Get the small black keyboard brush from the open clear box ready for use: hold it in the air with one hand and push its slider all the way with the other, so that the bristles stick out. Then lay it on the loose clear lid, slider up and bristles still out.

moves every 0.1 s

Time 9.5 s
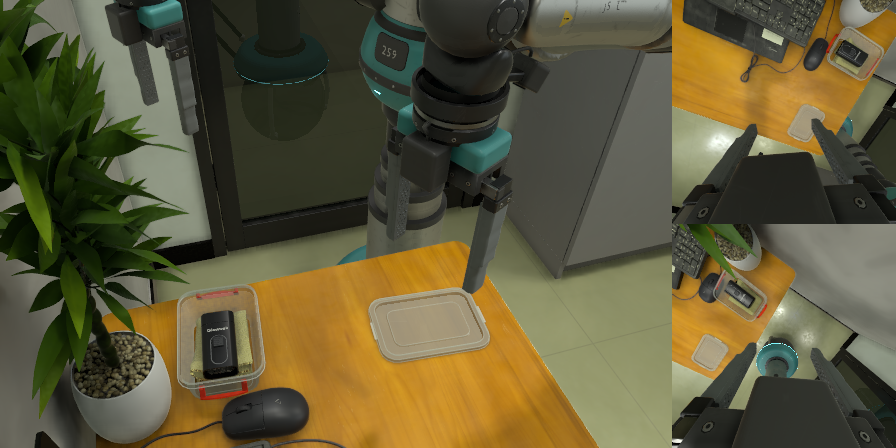C542 R448606408500600500432500574080e451558474 L521605346499600500432499573080e576560383

hold
R498500502 L497502501499499500500
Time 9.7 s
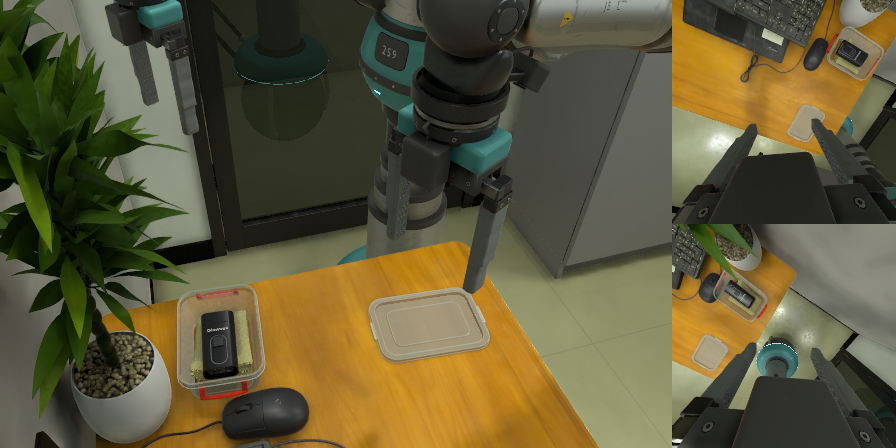C542 R448606408500600500432500574080e451558474 L521605346499600501432499573080e576560383

R495499506 L492506504498497500500
R489498512 L483513508497493501500
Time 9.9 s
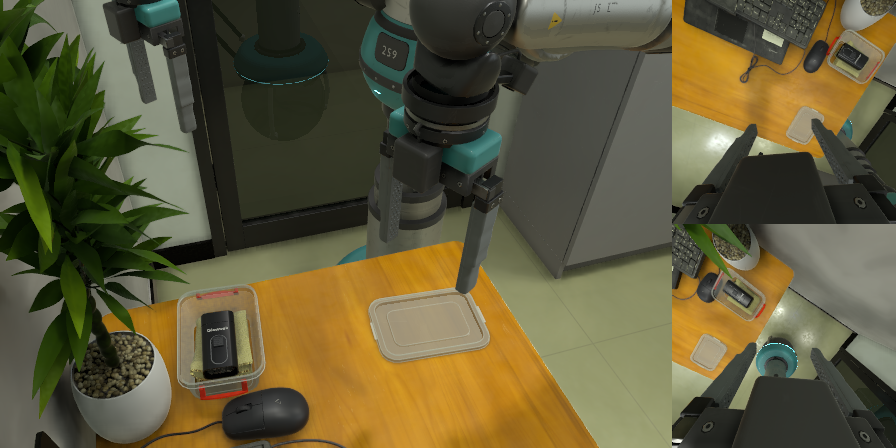C542 R447605410499600500432500573080e450558475 L519607347499600499429500571080e576560383

R482497518 L475520512496488502500
R479497522 L469524515494486502500e491505496
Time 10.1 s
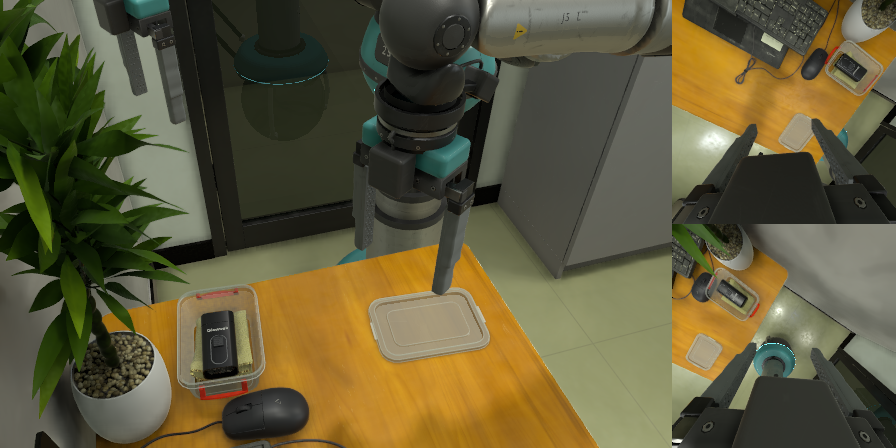C542 R443605414499600500432500574080e448557479 L513612350498600495423502563080e575561382

R477497524 L466526517494485502500e487506495
R477497524 L465527518494485502500e482508494
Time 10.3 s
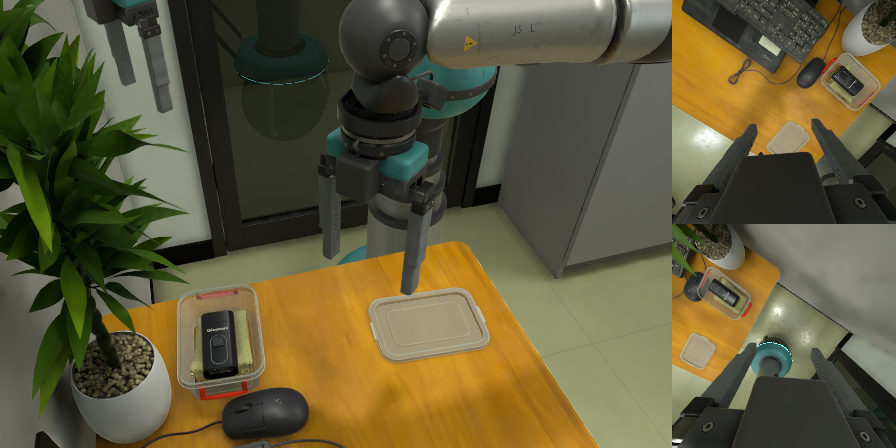C542 R439604418500600500432500573080e445557484 L507616353498600491418503557080e572562381

R478497523 L465526517493485503500
R482497519 L465527517493484503500
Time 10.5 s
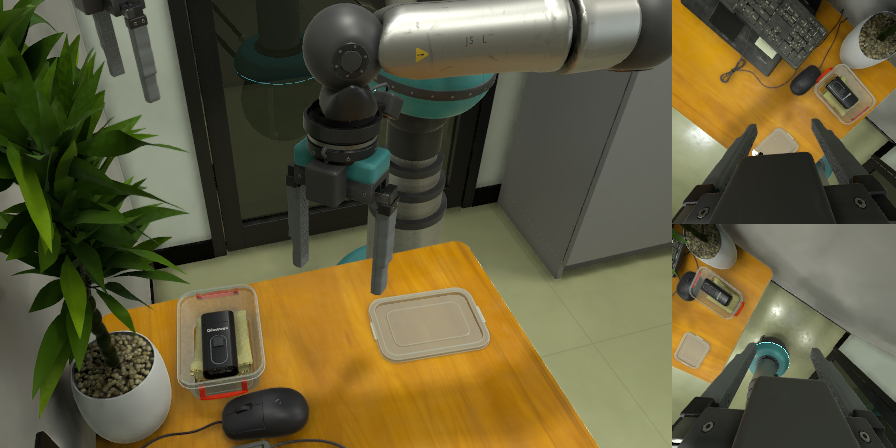C542 R433603424500600500432500574080e443558488 L498623358497599485410504544080e567563380

R488498514 L465526517494484503479
R493499507 L466527517494484503500
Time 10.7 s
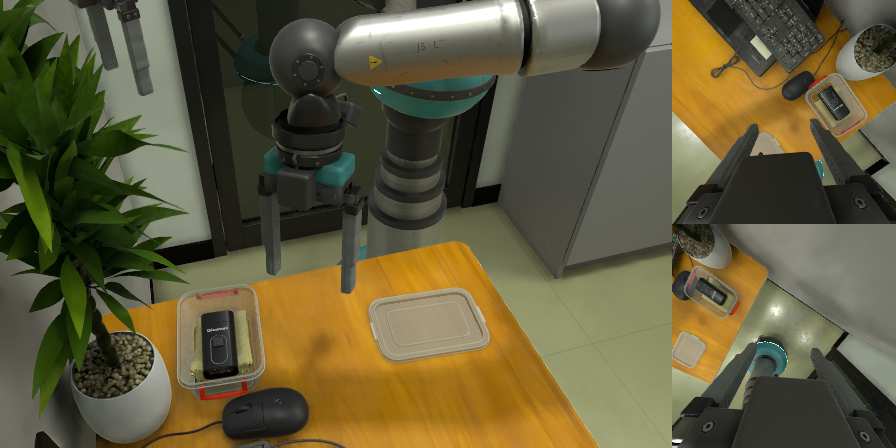C542 R431603426500600500432500573080e441558491 L492628361498598481407505536075e560563380

L466527517494484502500
L466526517494485502500e460501507
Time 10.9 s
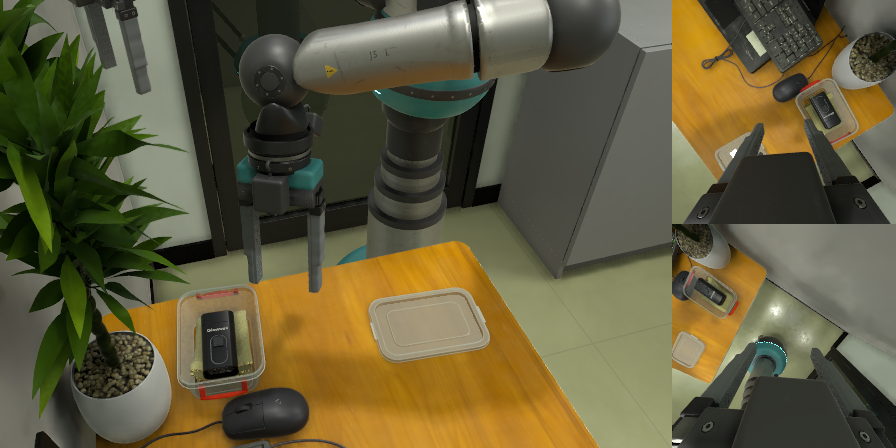C542 R431603427500600500432500574080e441558491 L483635365500597476402505522059e552564381

L466526517493485503500e457502510
L466526518493484503500e456506512
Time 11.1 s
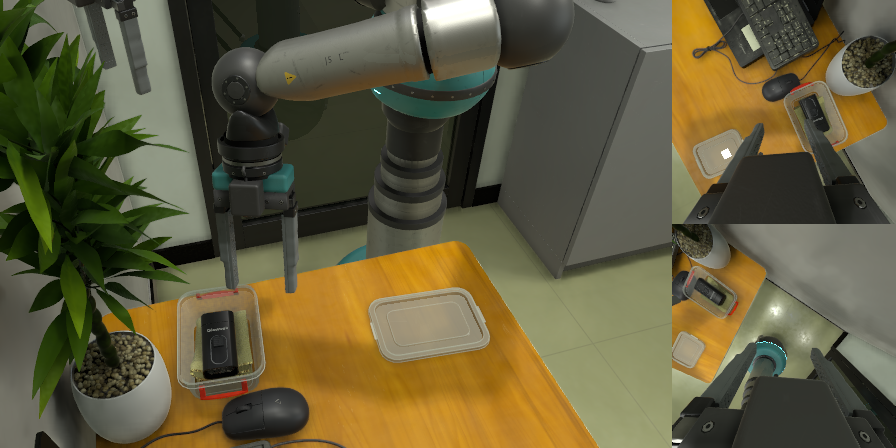C542 R431603427500600500432500574080e441558491 L476641369501596471401505510059e543564383

L466526517494484503500e455510515
L467526517494485503500
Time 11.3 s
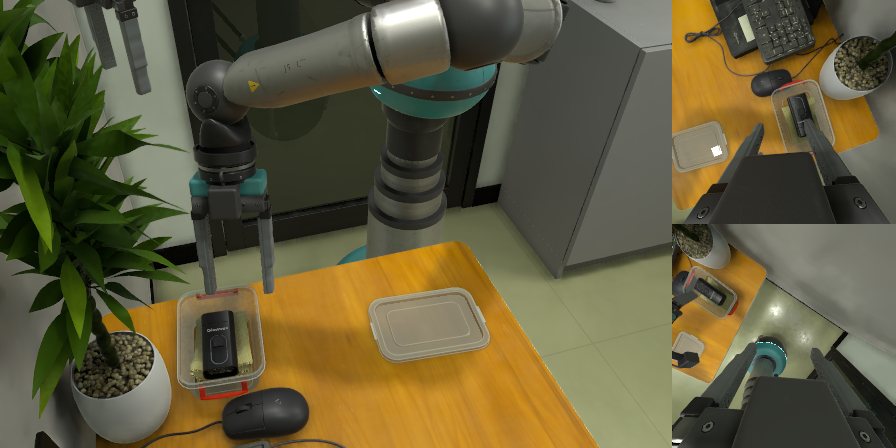C542 R431603427500600500432500574080e441558491 L469647373504594467400503498059e532566386

L469525517494486503500
L475520514495488502500
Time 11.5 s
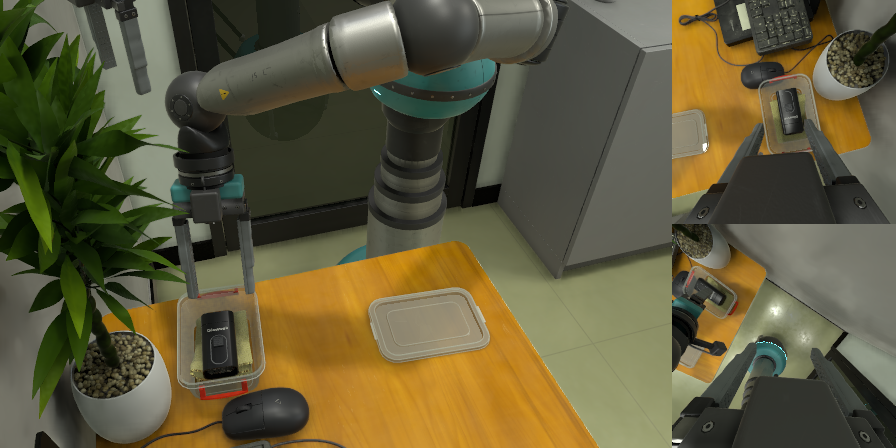C542 R431603427500600500432500574080e441558491 L462652377506593464401501488059e523570390

L482514509497492501500
L491507505498495501500
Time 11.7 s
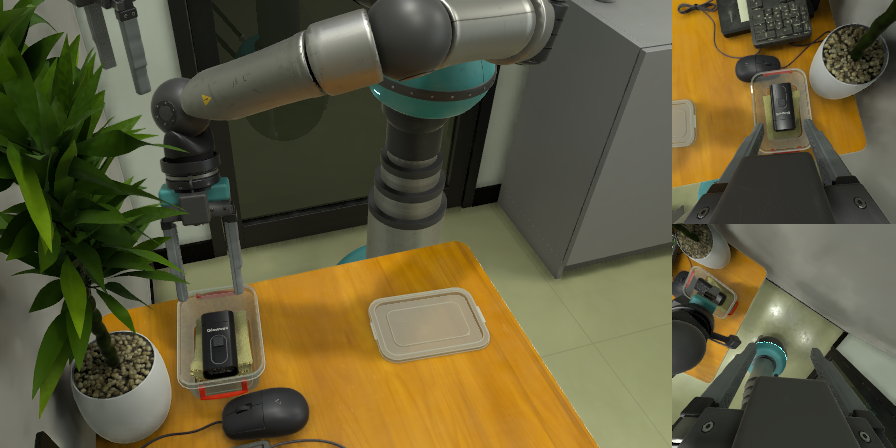C542 R431603427500600500432500574080e441558491 L459654378508592462402501483059e518573394

L497502502
hold
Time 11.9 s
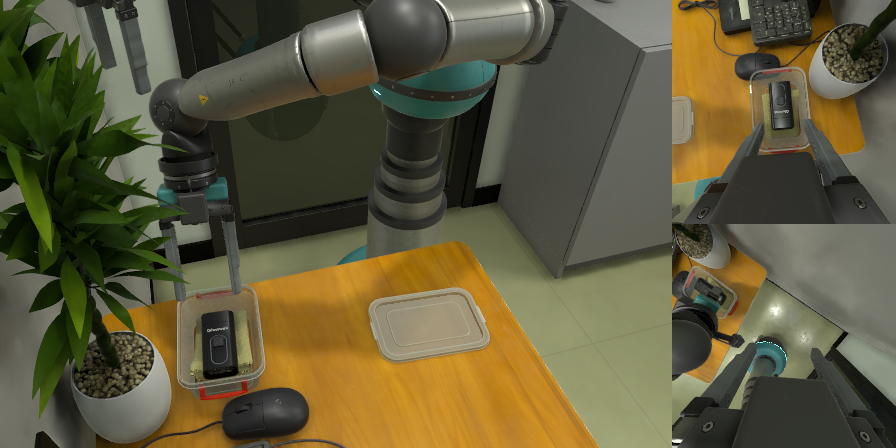C542 R431603427500600500432500574080e441558491 L459655378507592462402500481059e516573394

hold
L500500500
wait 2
L501506498
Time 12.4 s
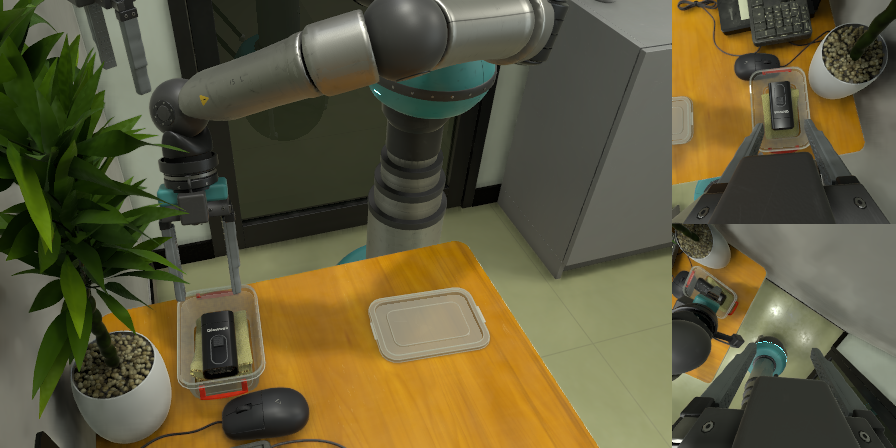C542 R431603427500600500432500574080e441558491 L459655378507592462402500481059e517573394

L502513496501500501500e503512493
L503521493e504518491
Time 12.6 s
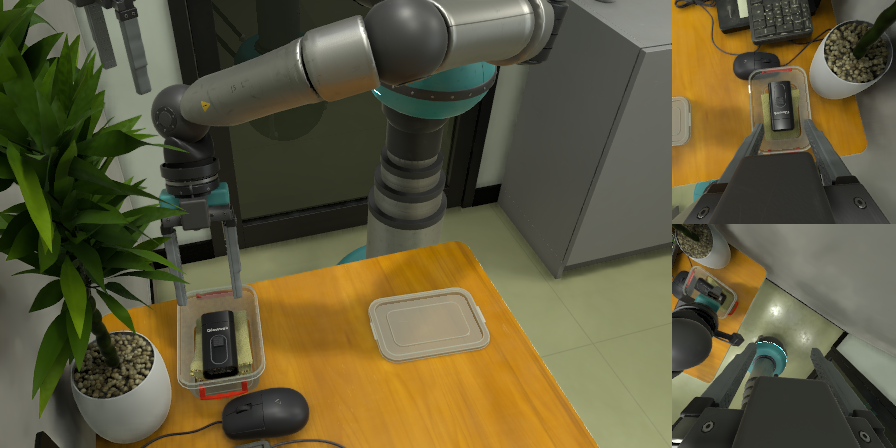C542 R431603427500600500432500574080e441558491 L459657378507592462402500482059e517576393

L504525493502500501500e502517493
L502524496
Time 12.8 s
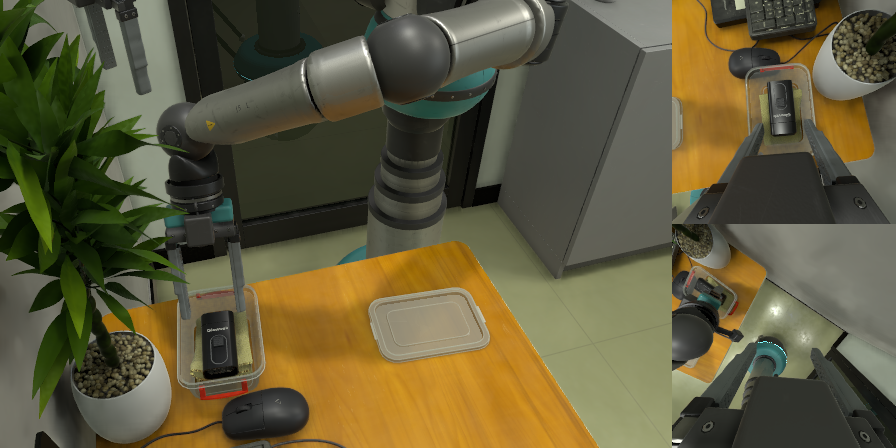C542 R431603427500600500432500574080e441558491 L460663376506593463402499481059e518579392

L501519498
L500513500
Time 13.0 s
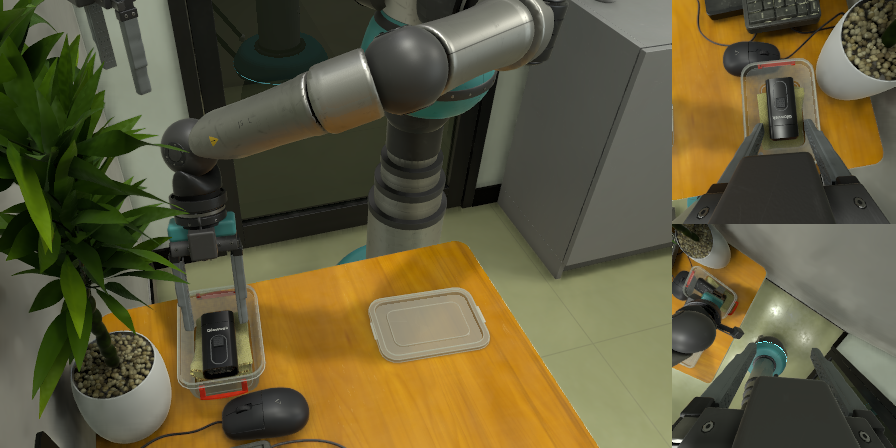C542 R431603427500600500432500574080e441558491 L460667376506593464402499481059e517582391

L500508500
hold
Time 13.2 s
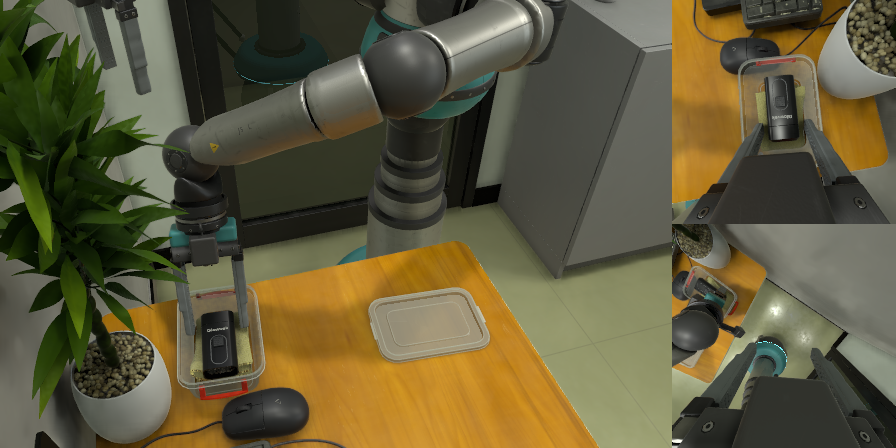C542 R431603427500600500432500574080e441558491 L460669376506593464402499481059e517583391

hold
hold
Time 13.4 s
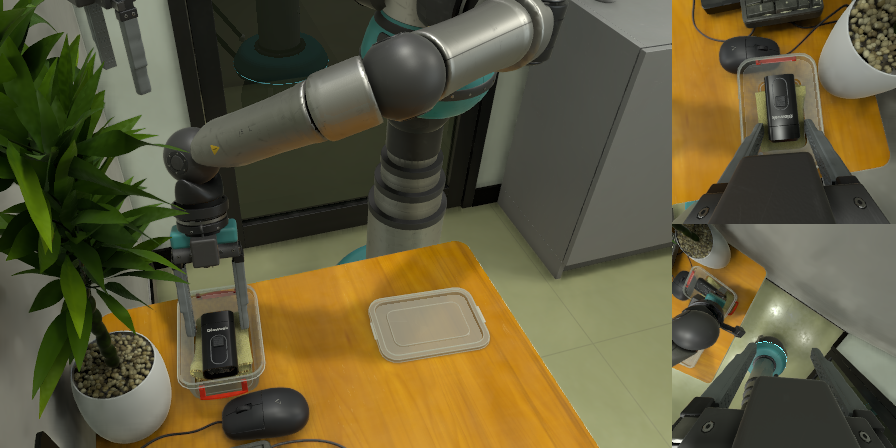C542 R431603427500600500432500574080e441558491 L460669376506593464402499481059e517583391

L500500500500500500490
L500500500500500500490
